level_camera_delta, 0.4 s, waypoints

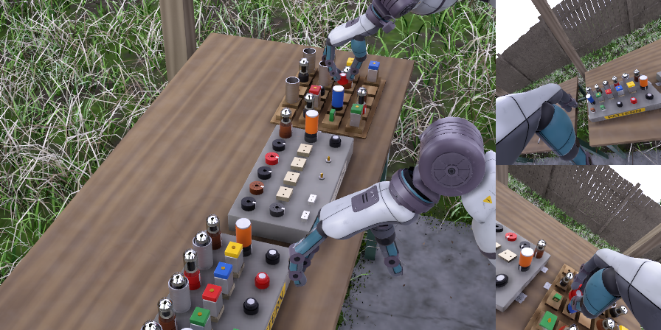R 234 922 1601, 0 100 0, -95 0 32, 13, tips 22 41 153, 34 72 154, 9 75 155. L 134 754 728, 0 100 0, 100 0 0, 119, tips 22 14 152, 30 -130 154, 6 -130 154. Base. Camera 1062, -1 61 79, 100 2 0

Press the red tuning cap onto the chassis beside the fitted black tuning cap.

R477493398500500500488t501517495i499495498m499489495 L500500500 B500500500
